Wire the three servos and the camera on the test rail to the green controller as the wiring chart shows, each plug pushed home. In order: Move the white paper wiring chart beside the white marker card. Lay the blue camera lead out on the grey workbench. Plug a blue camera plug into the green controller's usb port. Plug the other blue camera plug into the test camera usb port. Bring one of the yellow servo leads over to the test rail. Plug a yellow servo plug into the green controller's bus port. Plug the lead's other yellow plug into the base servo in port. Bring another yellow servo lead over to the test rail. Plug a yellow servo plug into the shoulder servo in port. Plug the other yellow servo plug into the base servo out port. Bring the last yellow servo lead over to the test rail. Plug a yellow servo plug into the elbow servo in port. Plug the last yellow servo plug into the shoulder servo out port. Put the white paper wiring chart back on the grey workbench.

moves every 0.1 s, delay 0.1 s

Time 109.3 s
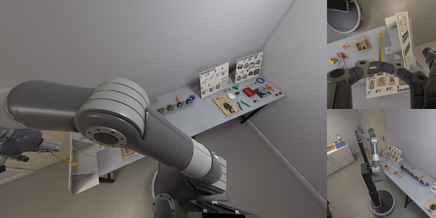C556 R381624278500600500400500494000t500488659i530595676m500506661r470595676e479544275

hold
hold
hold
hold
hold
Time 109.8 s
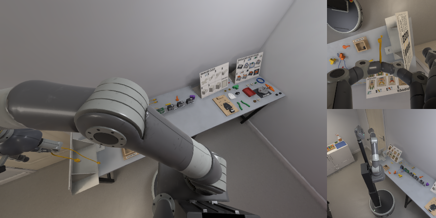C556 R381624278500600500400500494000t500488659i530595676m500506661r470595676e479544275

hold
hold
hold
hold
hold
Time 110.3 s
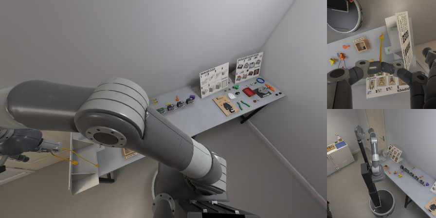C556 R381624278500600500400500494000t500488659i530595676m500506661r470595676e479544275

hold
hold
hold
hold
hold
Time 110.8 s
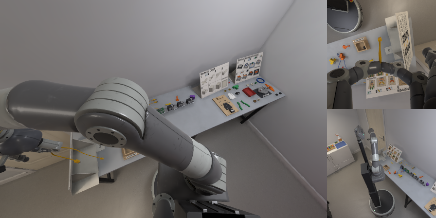C556 R381624278500600500400500494000t500488659i530595676m500506661r470595676e479544275

hold
hold
hold
hold
hold
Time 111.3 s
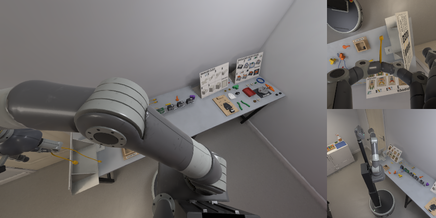C556 R381624278500600500400500494000t500488659i530595676m500506661r470595676e479544275

hold
hold
hold
hold
hold
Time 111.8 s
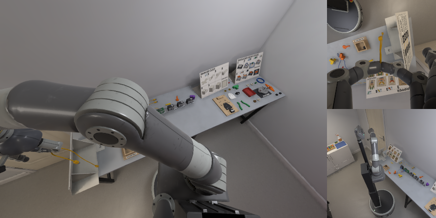C556 R381624278500600500400500494000t500488659i530595676m500506661r470595676e479544275

hold
hold
hold
hold
hold
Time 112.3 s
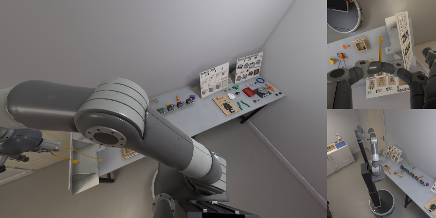C556 R381624278500600500400500494000t500488659i530595676m500506661r470595676e479544275

hold
hold
hold
hold
hold
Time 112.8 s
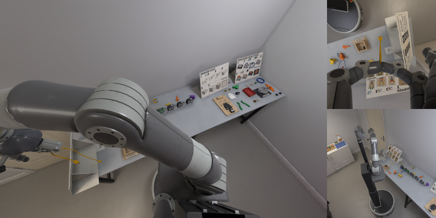C556 R381624278500600500400500494000t500488659i530595676m500506661r470595676e479544275

hold
hold
hold
hold
hold
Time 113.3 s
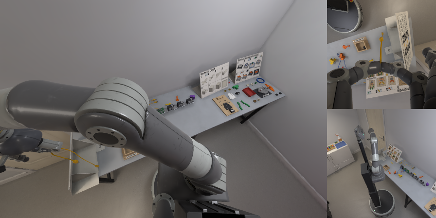C556 R381624278500600500400500494000t500488659i530595676m500506661r470595676e479544275

hold
hold
hold
hold
hold
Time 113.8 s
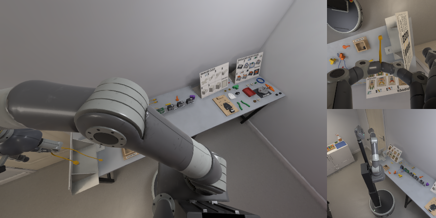C556 R381624278500600500400500494000t500488659i530595676m500506661r470595676e479544275

hold
hold
hold
hold
hold
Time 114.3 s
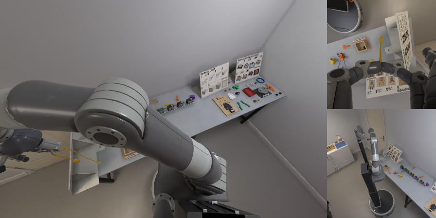C556 R381624278500600500400500494000t500488659i530595676m500506661r470595676e479544275

hold
hold
hold
hold
hold
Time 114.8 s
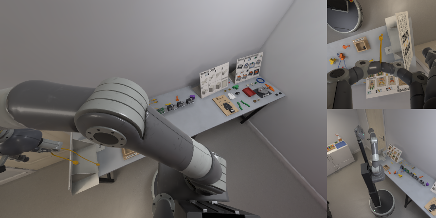C556 R381624278500600500400500494000t500488659i530595676m500506661r470595676e479544275

hold
hold
hold
hold
hold
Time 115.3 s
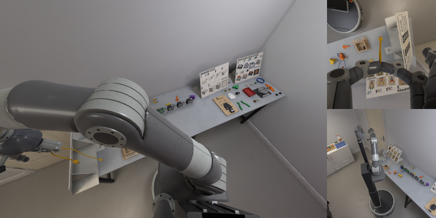C556 R381624278500600500400500494000t500488659i530595676m500506661r470595676e479544275

hold
hold
hold
hold
hold
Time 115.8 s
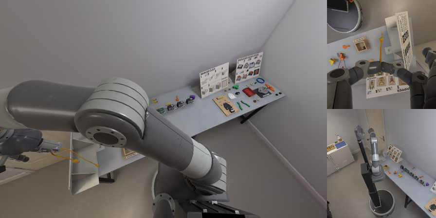C556 R381624278500600500400500494000t500488659i530595676m500506661r470595676e479544275

hold
hold
hold
hold
hold
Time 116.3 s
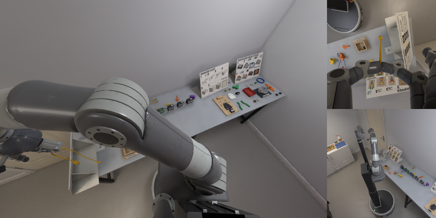C556 R381624278500600500400500494000t500488659i530595676m500506661r470595676e479544275

hold
hold
hold
hold
hold
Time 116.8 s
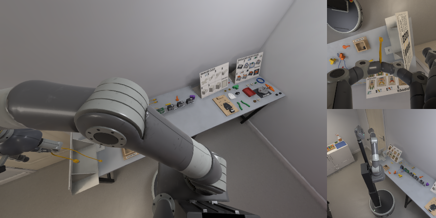C556 R381624278500600500400500494000t500488659i530595676m500506661r470595676e479544275

hold
hold
hold
hold
hold
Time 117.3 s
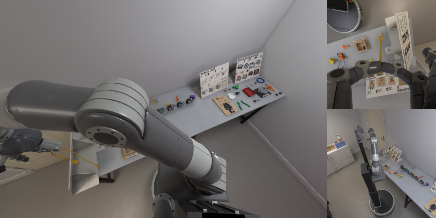C556 R381624278500600500400500494000t500488659i530595676m500506661r470595676e479544275

hold
hold
hold
hold
hold
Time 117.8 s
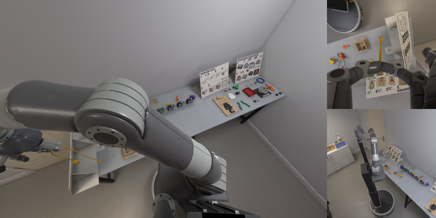C556 R381624278500600500400500494000t500488659i530595676m500506661r470595676e479544275

hold
hold
hold
hold
hold
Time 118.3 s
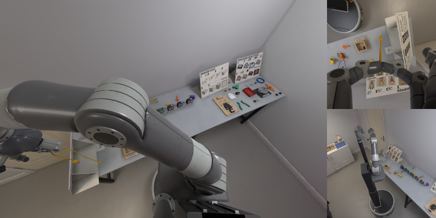C556 R381624278500600500400500494000t500488659i530595676m500506661r470595676e479544275

hold
hold
hold
hold
hold
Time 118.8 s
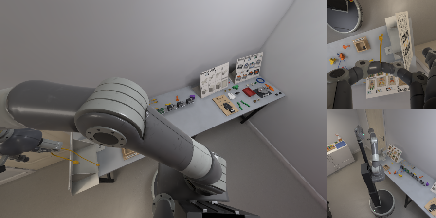C556 R381624278500600500400500494000t500488659i530595676m500506661r470595676e479544275

hold
hold
hold
hold
hold
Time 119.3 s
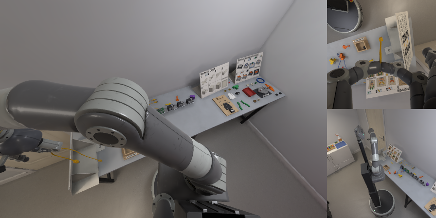C556 R381624278500600500400500494000t500488659i530595676m500506661r470595676e479544275

hold
hold
hold
hold
hold
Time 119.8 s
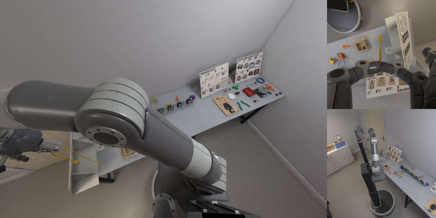C556 R381624278500600500400500494000t500488659i530595676m500506661r470595676e479544275

hold
hold
hold
hold
hold
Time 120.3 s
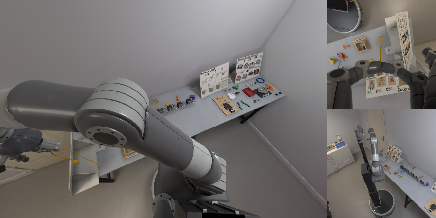C556 R381624278500600500400500494000t500488659i530595676m500506661r470595676e479544275

hold
hold
hold
hold
hold
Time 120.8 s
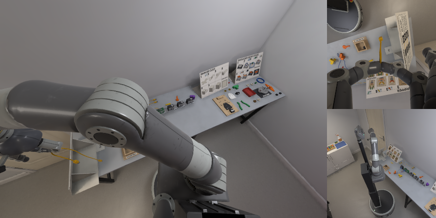C556 R381624278500600500400500494000t500488659i530595676m500506661r470595676e479544275

hold
hold
hold
hold
hold
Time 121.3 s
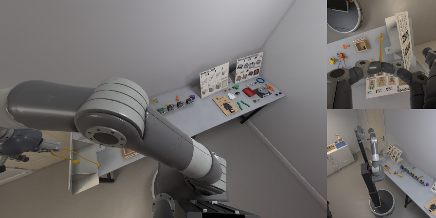C556 R381624278500600500400500494000t500488659i530595676m500506661r470595676e479544275

hold
hold
hold
hold
hold
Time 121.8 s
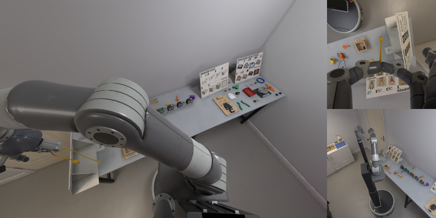C556 R381624278500600500400500494000t500488659i530595676m500506661r470595676e479544275

hold
hold
hold
hold
hold
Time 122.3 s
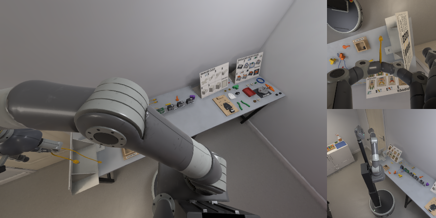C556 R381624278500600500400500494000t500488659i530595676m500506661r470595676e479544275

hold
hold
hold
R503500501500501500500
R506500503
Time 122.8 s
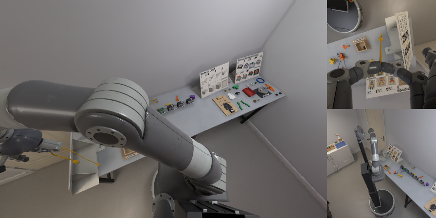C556 R381625278500600500400500494000t500488659i530595676m500506661r470595676e480544275

R511499505500502500500
R516498507500504500500
R523499510500506500500
R528499513500506500500
R534499516500508499500
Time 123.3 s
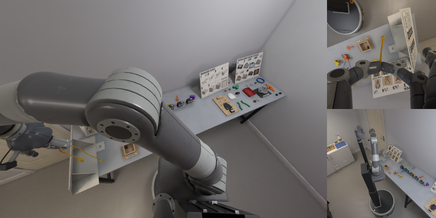C556 R393624283500600500400500503000t500488659i530595676m500506661r470595676e489538275

R540499518500509499500
R545499521500510500500
R551499523499512500500
R558499526499514499500
R562500529500515499500
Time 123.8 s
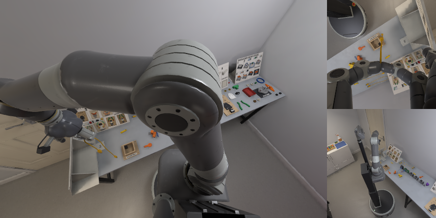C556 R417624295500600500403500524000t500488659i530595676m500506661r470595676e510527273

R567500532500516499500
R572499534500517499500
R574499535500517499500
R574499535500517499500
R574499535500518499500
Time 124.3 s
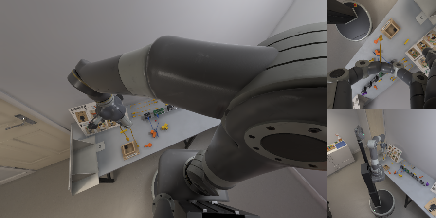C556 R456624314499600500415499553000t500488659i530595676m500506661r470595676e534522262

R574499536500518498500
R574499536500517498500
R574500535500517498500
R574500535500518498500
R574499535500518499500e508501498
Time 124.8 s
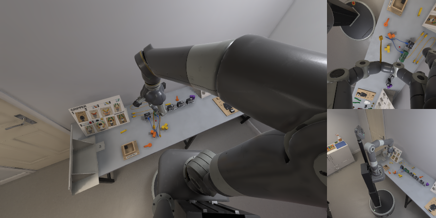C556 R501624335499600500441500581000t500488659i530595676m500506661r470595676e545521254

R574499536500517499500
R575500536500517498500
R575501535501518498500
R574502535501518498500
R575502535500517498500
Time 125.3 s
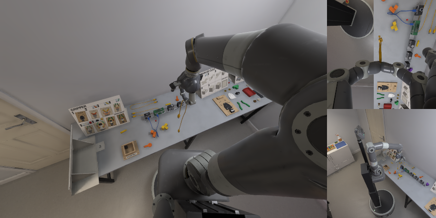C556 R537625352499600500468500595000t500488659i530595676m500506661r470595676e544521260

R576503535500517498500
R575505535501518498500
R574506535501518498500
R573508534501517499500
R571511533501517499500
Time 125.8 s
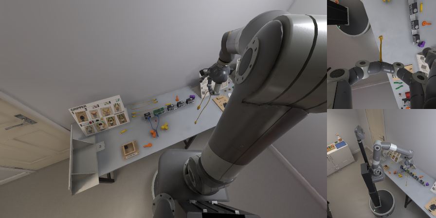C556 R577628370499600499500501600000t500488659i530595676m500506661r470595676e540525286

R566513530501516498500e506521556
R559513527501515498500
R552513525501513499500
R547514523501512499500
R541515520501511499500
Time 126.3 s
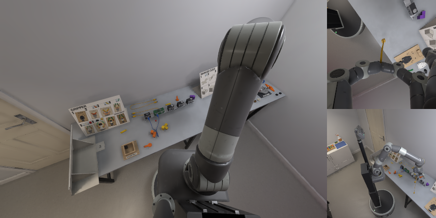C556 R608635384499600499528501596000t500488659i530595676m500506661r470595676e547538312

R535514518501510499500
R528512515501508499500
R522511512501506499500
R517510510501505499500
R512509507501504499500
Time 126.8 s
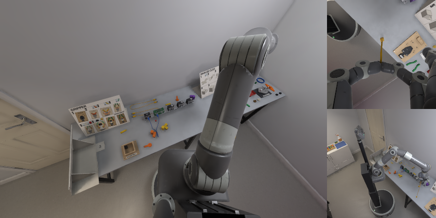C556 R623642391499600500542501591000t500488659i530595676m500506661r470595676e556548324

R506507504500503499500
R502505502
R500503500
R500501500501500500500
R500500500
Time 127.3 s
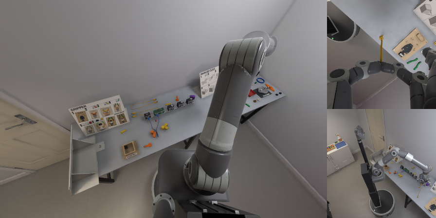C556 R624644393500600500545500589000t500488659i530595676m500506661r470595676e557550325

hold
hold
hold
R495501503
R490503507
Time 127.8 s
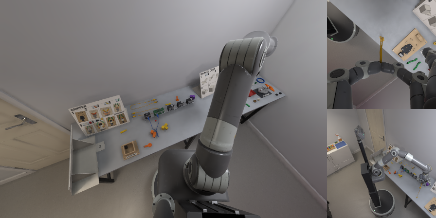C556 R624645393500600500545500589000t500488659i530595676m500506661r470595676e556550325

R483506513
R477509518
R474510520
R473510520
R474509520
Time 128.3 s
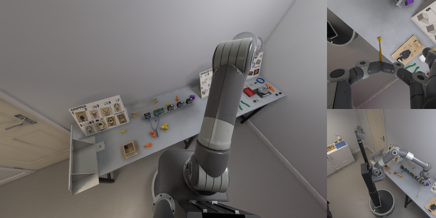C556 R612649402500600500545500589000t500488659i530595676m500506661r470595676e551552329

R474510519e486509510
R474511520
R475513518
R475517514
R475521509500498500500
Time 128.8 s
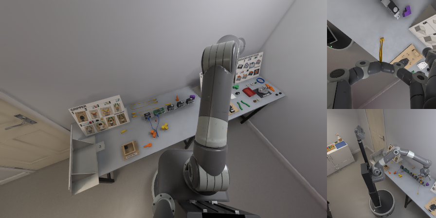C556 R597656412500600500545500589000t500488659i530595676m500506661r470595676e544557334

R474525500500490500500
R473528491501480500500
R477526483501470500500
R480523479500462500500
R483521478500458500500
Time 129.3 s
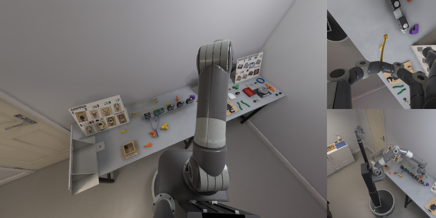C556 R584671407500600500502500600000t500488659i530595676m500506661r470595676e541554331

R484520478500456500500
R486520477500455500500
R487519476500455500500e507491491
R488519476499456500500e508493492
R489520476499456500500e512494492
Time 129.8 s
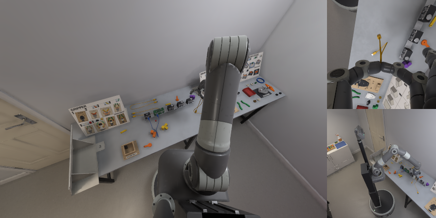C556 R576683392500600500420500560000t500488659i530595676m500507661r470595676e546548325

R491520476500455500500
R491519475500455500500
R491519475500456500500
R491520476500456500500m500483489
R493521477500457500500
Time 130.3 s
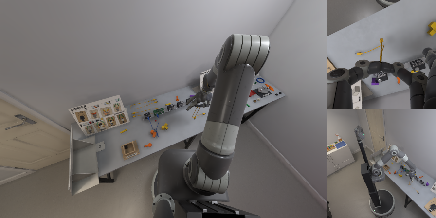C556 R571693380500600500401500486000t500488659i530595676m500507661r470595676e555546322

R493522478500460500500
R492527481500470500500
R491533486500481500500
R486537494500489500500
R480538501500493500500
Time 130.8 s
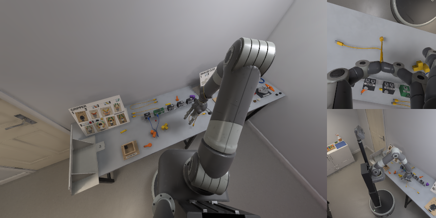C556 R566710372500600500420500440000t500488659i530595676m500507661r470595676e560552327

R475536506500494500500
R471535509500493500500e481527526
R469533510500493500500
R469532509500495500500
R469532510501497500500
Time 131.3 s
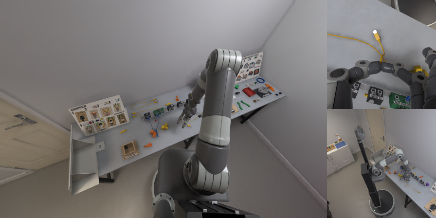C556 R549731376500600500428500430000t500488659i530595676m500507661r470595676e551567341

R468532510501498500500
R468533509
R471532509
R479524507
R487516504
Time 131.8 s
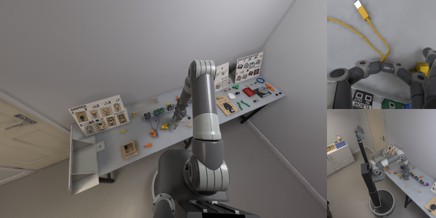C556 R535746381500600500429500429000t500488659i530595676m500507661r470595676e539583349

R494507501
hold
R500500500
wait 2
Rt500506495i500508496m500490492r500508496
Rt500497499i500520489m500503497r500517491
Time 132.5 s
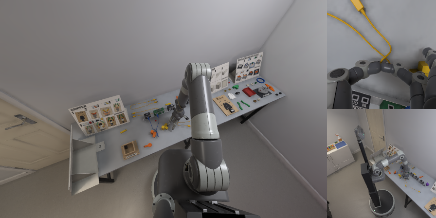C556 R533748381500600500429500429000t500488659i530596676m500507661r470596676e537585350

Rt500491499i500522487m500512498r500527483
Rt500490500i500520487m500513499r500523484
Ri500514489r500514489
Rm500505501
Rr500502498
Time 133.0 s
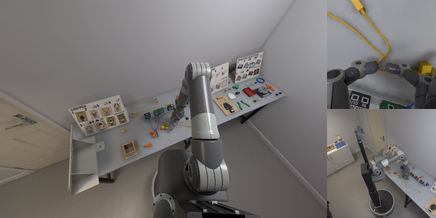C556 R533748381500600500429500429017t500479658i530622659m500519660r470623658e537585350

Ri500504496
Rr500501499
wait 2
R500496500t500501500
R501491499500501500500
R503487499500505500500
R506486498500511500500
